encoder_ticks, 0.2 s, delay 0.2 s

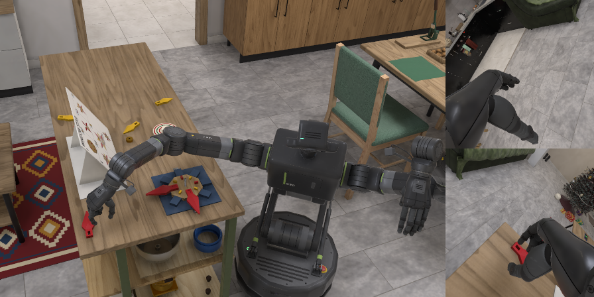R joints 146 68 -109 60 77 -74 29, 612 -642 867, -1 1 -100, 78 -62 -1, 26, tips 16 19 124, 15 75 126, 6 44 74, -10 40 66, -21 39 60. L joints 163 60 -80 95 99 -111 37, 460 326 1083, 0 0 -100, -100 0 0, 96, tips 15 12 123, 21 -106 124, 4 -106 125, -13 -107 122, -28 -104 102. Torso joints 64. Base. Camera 1546 26 2103, -75 -20 -63, -29 95 5
3704,2822,803,2726,2928,1208,2376,26,16,19,124,15,75,126,6,44,74,-10,40,66,-21,39,60,3898,2732,1136,3131,3175,791,2473,96,15,12,123,21,-106,124,4,-106,125,-13,-107,122,-28,-104,102,64,0,0,2048

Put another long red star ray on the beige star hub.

3606,2749,801,2532,2896,1258,2464,26,16,19,124,15,76,126,7,43,73,-10,41,66,-21,39,59,3899,2732,1136,3131,3176,790,2473,96,15,12,123,21,-106,124,4,-106,125,-13,-107,122,-28,-104,102,64,0,0,2048
